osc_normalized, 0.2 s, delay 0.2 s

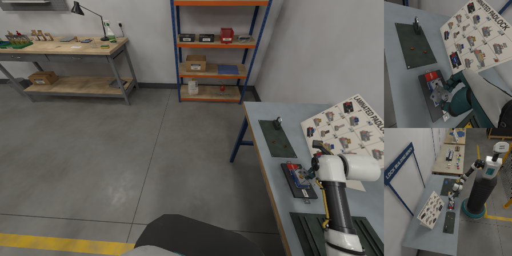R 469 -401 108, -4 20 -98, 76 -63 -16, 27, tips 16 24 125, 24 66 126, 7 66 126, -10 43 56, -22 42 51. Base. Camera 69 16 691, 66 18 -73, 26 -96 0

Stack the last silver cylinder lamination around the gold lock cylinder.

[0.050, -0.016, -0.023, -0.019, 0.055, -0.302, 0.75, 0.000, 0.000, 0.000, 0.000, 0.000, 0.000, 0.000, 0.000, 0.000, 0.000, 0.000, 0.000, 0.000, 0.000, 0.000, 0.000, 0.000, 0.000]
